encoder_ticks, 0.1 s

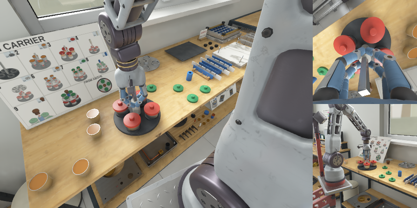R joints -16 5 131 -2 43 -61, 658 94 94, 1 -2 -100, 21 98 -2, 0, tips 19 -5 146, 18 8 146, -18 11 146, -18 -10 146. Torso joints 352. Base. Camera 304 159 462, 62 -26 -74, -39 -92 0
1870,2109,3541,2027,2539,1352,0,19,-5,146,18,8,146,-18,11,146,-18,-10,146,352,0,0,2048

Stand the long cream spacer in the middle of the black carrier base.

1870,2120,3547,2026,2518,1354,0,18,4,142,18,-5,140,-18,-1,141,-18,1,141,352,0,0,2048
